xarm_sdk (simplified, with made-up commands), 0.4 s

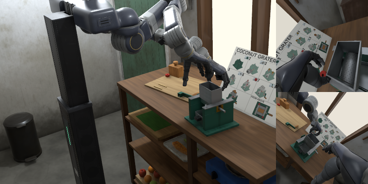R 301 -336 308, 0 1 -100, 98 21 0, 96, tips 15 -12 123, 21 106 124, 4 106 125, -13 107 122, -28 104 102. L 534 -198 151, -1 0 -100, -70 71 0, 36, tips 22 -19 124, 24 -70 125, 6 -71 125, -10 -40 66, -22 -39 59. Base. Camera -470 -1397 870, 39 82 -42, 87 -47 -10
right.set_servo_cartesian([301.1, -336.1, 308.0, -180.0, -0.5, 102.1])
right.set_gripper_position(850)
right.move_thumb(15.0, -12.0, 123.1)
right.move_index(21.1, 105.7, 124.2)
right.move_middle(3.9, 106.3, 125.3)
right.move_ring(-12.5, 106.7, 121.6)
right.move_little(-28.1, 104.4, 102.2)
left.set_servo_cartesian([534.3, -197.8, 150.9, 179.8, -0.5, -135.4])
left.set_gripper_position(323)
left.move_thumb(22.3, -19.3, 124.5)
left.move_index(23.5, -70.4, 125.3)
left.move_middle(5.9, -71.1, 125.4)
left.move_ring(-9.9, -40.2, 66.1)
left.move_little(-21.6, -39.5, 59.4)
base.move(0.0, 0.0, 0.0)

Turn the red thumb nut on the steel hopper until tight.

right.set_servo_cartesian([304.6, -331.4, 308.3, -179.8, -0.4, 102.1])
left.set_servo_cartesian([516.1, -179.1, 149.8, 180.1, -0.2, -135.1])
left.set_gripper_position(286)
left.move_thumb(14.7, -22.8, 124.1)
left.move_index(23.5, -69.9, 125.1)
left.move_middle(5.9, -70.9, 125.3)
left.move_ring(-10.0, -40.7, 65.4)
left.move_little(-21.4, -39.5, 59.5)
base.move(0.3, 0.3, 0.1)
